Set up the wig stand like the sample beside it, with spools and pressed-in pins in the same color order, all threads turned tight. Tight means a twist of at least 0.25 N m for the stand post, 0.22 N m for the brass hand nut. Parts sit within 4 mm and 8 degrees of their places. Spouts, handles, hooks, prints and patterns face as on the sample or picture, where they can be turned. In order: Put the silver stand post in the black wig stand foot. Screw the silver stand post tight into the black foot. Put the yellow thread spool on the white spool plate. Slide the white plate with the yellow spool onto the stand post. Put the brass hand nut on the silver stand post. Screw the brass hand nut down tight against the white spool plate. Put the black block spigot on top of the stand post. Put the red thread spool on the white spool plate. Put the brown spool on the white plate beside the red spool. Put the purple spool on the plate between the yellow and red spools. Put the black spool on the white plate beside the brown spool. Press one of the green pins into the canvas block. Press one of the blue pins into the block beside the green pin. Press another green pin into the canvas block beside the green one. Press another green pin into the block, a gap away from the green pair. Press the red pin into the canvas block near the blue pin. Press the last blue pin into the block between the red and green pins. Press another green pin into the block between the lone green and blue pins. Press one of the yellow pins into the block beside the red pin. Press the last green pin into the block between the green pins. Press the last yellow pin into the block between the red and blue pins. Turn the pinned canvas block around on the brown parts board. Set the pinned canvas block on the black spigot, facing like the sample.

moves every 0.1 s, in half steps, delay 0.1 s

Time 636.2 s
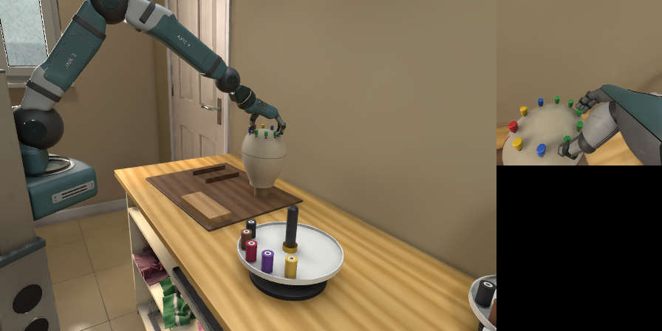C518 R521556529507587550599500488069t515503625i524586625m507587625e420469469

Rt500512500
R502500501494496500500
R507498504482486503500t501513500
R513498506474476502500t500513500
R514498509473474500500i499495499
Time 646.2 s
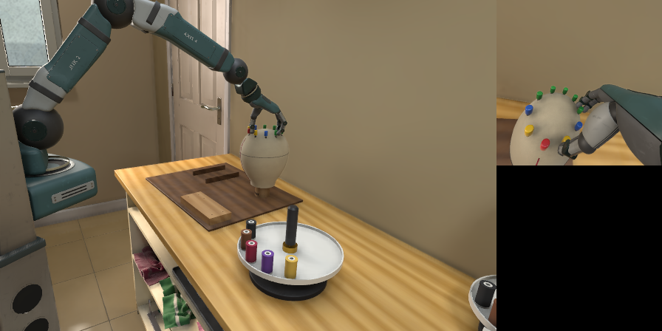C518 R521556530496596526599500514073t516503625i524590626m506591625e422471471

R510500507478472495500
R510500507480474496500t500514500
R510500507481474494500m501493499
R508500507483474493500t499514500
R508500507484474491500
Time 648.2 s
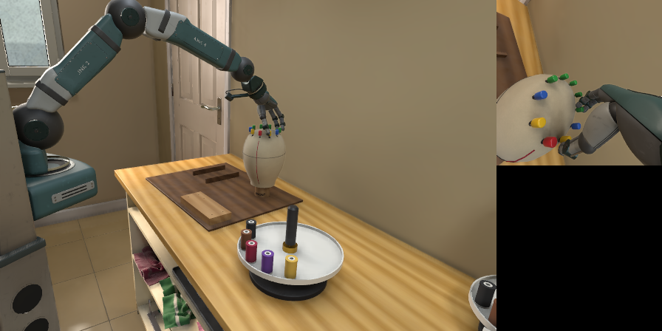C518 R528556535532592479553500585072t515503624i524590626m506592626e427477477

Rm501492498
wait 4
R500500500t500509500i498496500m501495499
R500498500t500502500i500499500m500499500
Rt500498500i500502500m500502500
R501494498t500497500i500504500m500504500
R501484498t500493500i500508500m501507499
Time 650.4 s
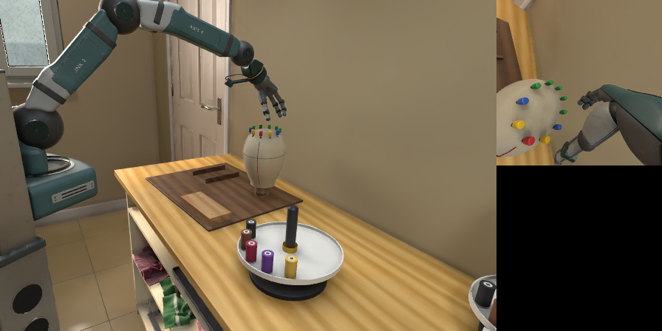C518 R528544535535591479551501586093t515493624i524601625m506600625e424474476

Rt501475486i498524486m498521490
Rt499478485i498518488m498521488
Rt498486488i498512490m499514490
Rt499494493m499510492
Ri500503497
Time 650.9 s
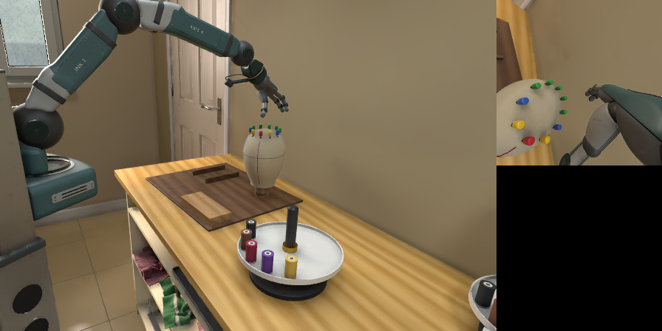C518 R528544535535591479551500586096t514465608i521628609m505626611e424474476

hold
R495500496503502499500t501504505i500495504m500496504
R486502490506506500500
R474504482512514502500i500496504
R466508475518520501500t500501501i500501500m501500500
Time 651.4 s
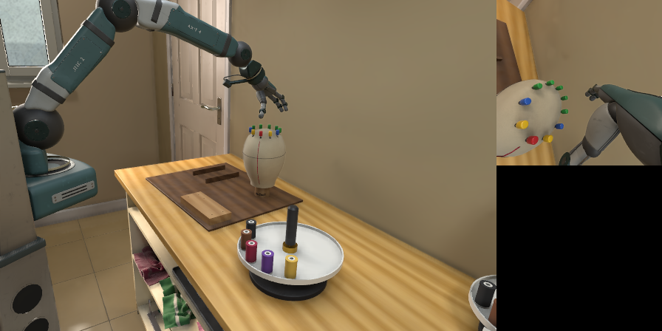C518 R526544534534592481554498584096t515467610i521625610m504626612e423473475

R459510471522522503500t500503501i500499501m500499500
R453510469524524503500t500501500i500499500m500500501
R454510467526524504500t500503501i500497502m500498501
R454510467526526504500t500499500i500499501m500499501
R452512464528524504500t500501500m500499500
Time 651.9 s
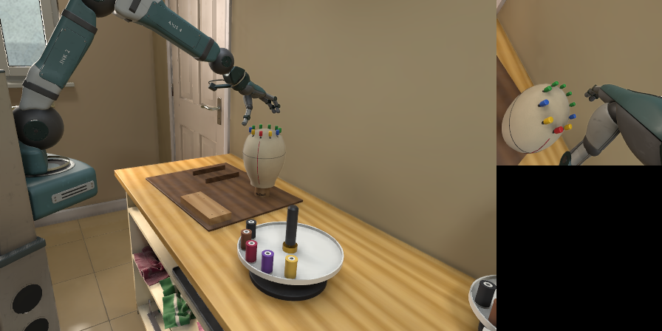C518 R515547527529595494570483569096t516470611i521624612m504625613e413465468

R452512464528524504500t500504503i500497502m500498501
R452512466528524504500t499500500i500499500m500500501
R452512466528522504500t500503502i500497501m500499500
R454512467528522504500t500506503i500496502m500497501
R454512465528522504500t500498499i500502499m500501500
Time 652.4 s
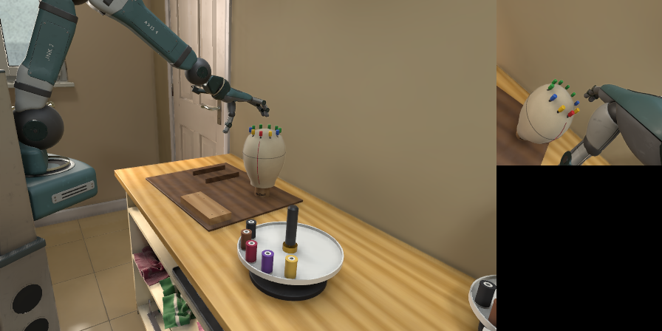C518 R502550519527595513583470547096t515472613i521621613m504624613e402460462

R458516468528522504500
R463520472528522504500
R468524475530520505500
R475526480530520505500
R483530482530520505500
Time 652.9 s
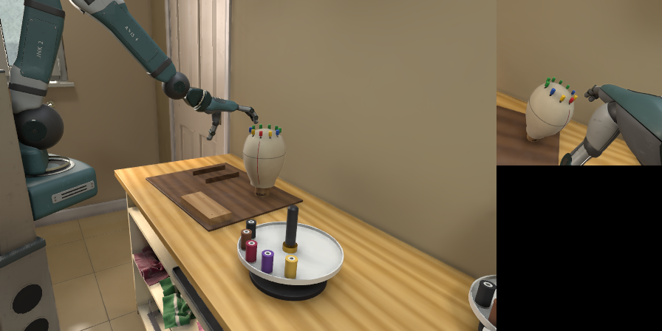C518 R492554513528590533591464521096t515469612i521623612m504625614e396458457

R488536486530518505500
R495540490530518503500
R504544495532518504500
R513550500532518504500
R520556504532516504500
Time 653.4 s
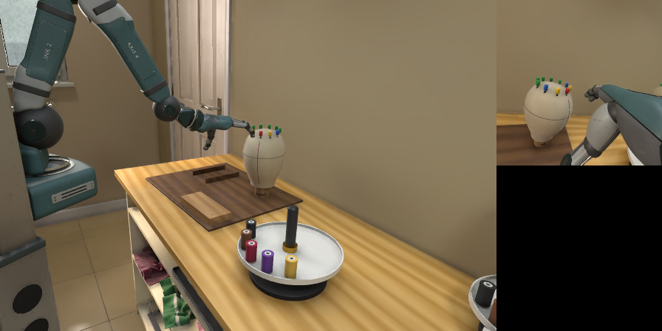C518 R491564511532579552594465496096t515469612i521624612m504625614e402460460

R525560508532514504500
R529560509534514504500
R531562509534514504500
R531562509534512504500
R532562510535512502500
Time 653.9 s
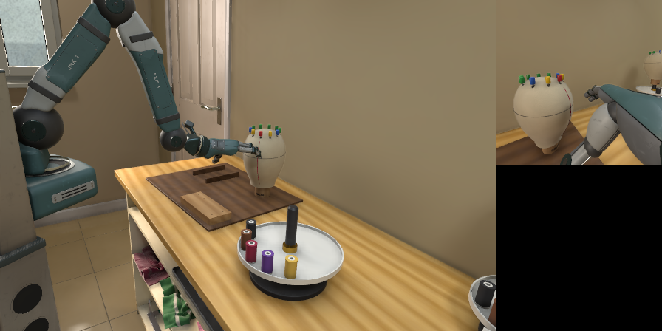C518 R498579514537563569593474474096t515469612i521624612m504625614e423471469

R532562510535512502500
R530564511534510504500
R532564512534510504500
R533566516536508505500
R534568519534508504500
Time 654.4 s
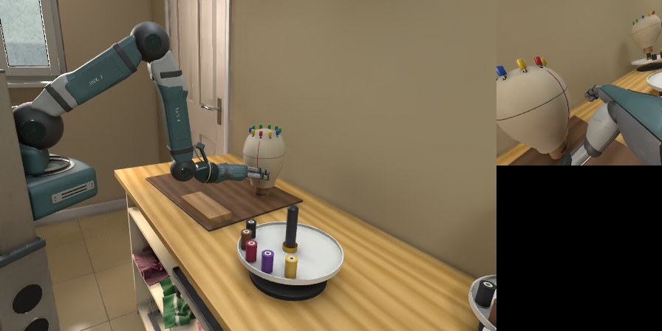C518 R506594517542540581590487459096t515469612i521624612m504625614e441491477

R534566525530504503500
R534558533524502503500
R528544538516498503500
R521530534508498500500
R512516523502498501500
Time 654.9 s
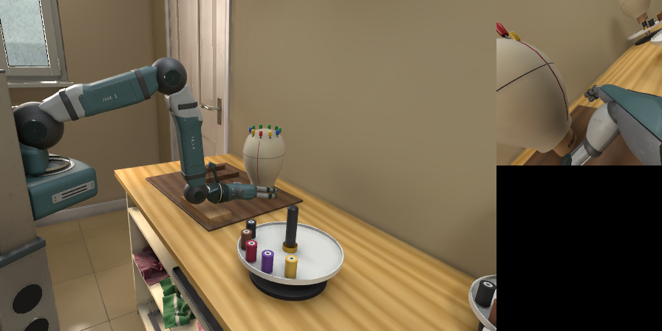C518 R514608526542523588590499457096t515469612i521624612m504625614e450512484

R505506510
R501500503
hold
hold
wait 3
R507500513500498500500
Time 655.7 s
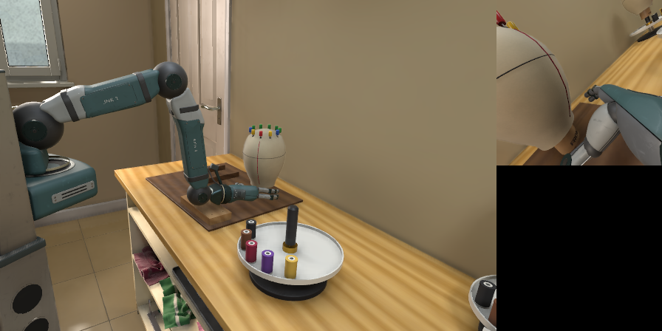C518 R516609528542523588590500457096t515469612i521624612m504625614e450514485

R513500527
R518500537500496500500
R519500539500496500500
R519498539500496500500
R517498539500496500500
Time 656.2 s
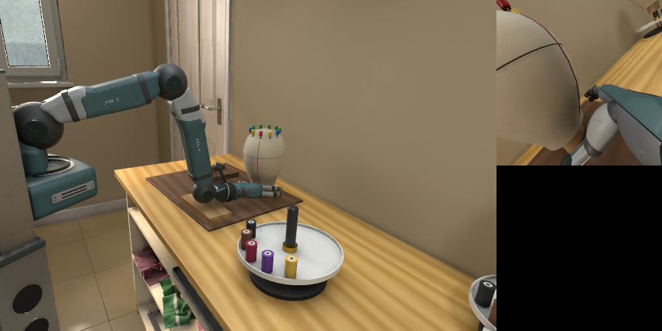C518 R519609535539523589592500460096t515469612i521624612m504625614e450516487

R513500533500496500500
R509500524
R505500512
hold
R500500500500500500500
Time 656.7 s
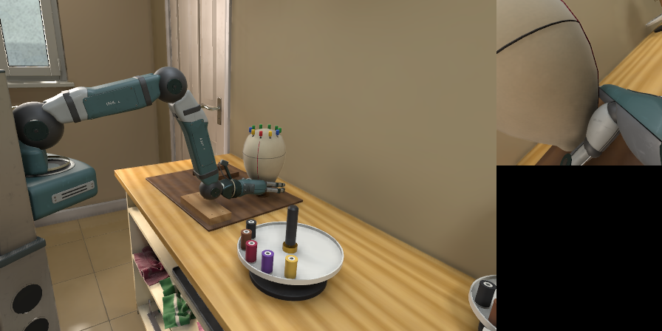C518 R522609542537522590593500462096t515469612i521624612m504625614e449518490

hold
Rt500504503i500497503m500494504
R501500503t500505503
R503500505i500496504m500494504
Ri500495504m500495504
Rt500501501i500494504m500495503
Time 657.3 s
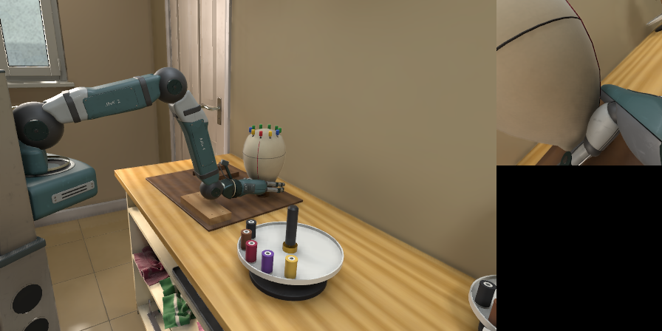C518 R522609543536522590593500463096t515474615i521620615m504619618e449518490

Rt500501501i500493504m500495503
Rt500502502i500493504m500494503
Rt500504502m500495503
Rt500504503i500495503m500496503
Rt500505503i500495503m500496503
